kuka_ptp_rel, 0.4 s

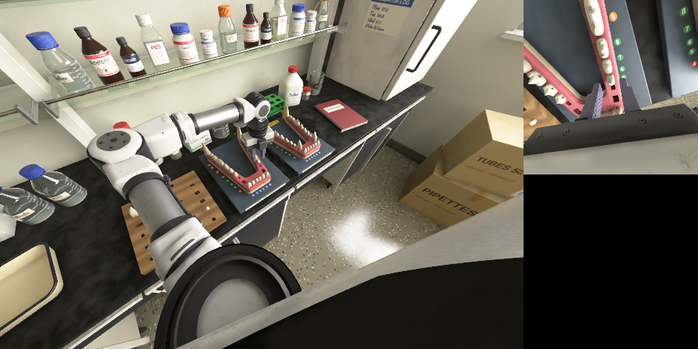R joints -31 98 95 104 84 84 100, 707 -178 93, 0 0 -100, 13 -99 0, 30. Torso joints 626. Base. Camera 240 -25 610, 57 -21 -79, -34 -94 0

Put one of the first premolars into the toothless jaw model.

PTP_REL {A1 -8.76, A2 1.21, A3 -0.29, A4 7.03, A5 -0.39, A6 -0.97, A7 -11.63}
